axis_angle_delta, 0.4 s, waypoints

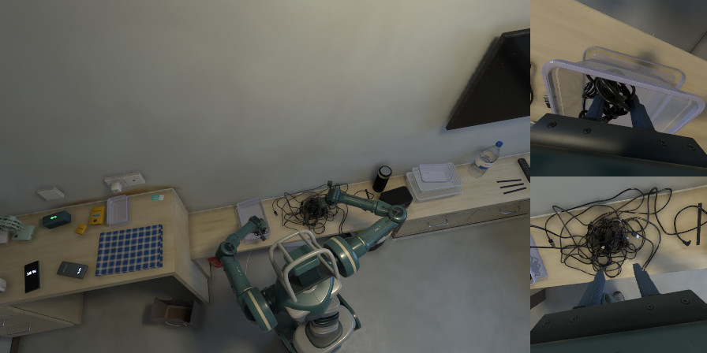R 360 -386 233, 22 -8 -97, -29 -96 1, 51. L 520 -10 33, 18 -6 -98, 25 97 -2, 38. Base. Camera -240 236 1998, 46 -21 -86, -52 -85 -7

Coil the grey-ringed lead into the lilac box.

right position: 0.1 0.0 0.0; rotation: 0.22 0.97 0.01 0.1
left position: -0.4 0.2 -0.8; rotation: 0.73 0.68 -0.12 1.2; gripper: 3.8
base: 0.0 0.0 0.0
